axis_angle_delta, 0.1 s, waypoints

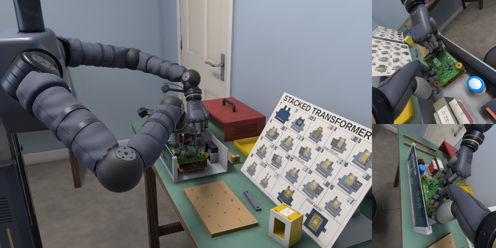R 457 -102 896, 0 -1 -100, 53 85 -1, 15, tips 14 31 124, 23 62 125, 6 61 124, -10 42 56, -22 42 51. L 534 15 897, 0 1 -100, 4 100 1, 16, tips 17 -32 124, 23 -62 125, 6 -62 125, -10 -41 56, -22 -42 51. Base. Camera 244 -1076 1397, 22 90 -37, 97 -24 -2

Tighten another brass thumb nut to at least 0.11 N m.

right position: 0.1 0.0 0.1; rotation: 0.01 0.00 1.00 17.9; gripper: 1.5; thumb: 0.0 0.0 0.0; index: 0.0 0.0 0.0; middle: 0.0 0.0 0.0; ring: 0.0 0.1 0.0; little: 0.1 -0.1 0.0
left position: -0.1 0.0 0.0; rotation: -0.03 0.00 1.00 17.9; gripper: 1.5; thumb: 0.0 -0.1 0.0; index: 0.0 0.0 0.0; middle: 0.0 0.0 0.0; ring: 0.0 -0.1 0.0; little: 0.1 0.1 0.1
base: 0.0 0.0 0.0
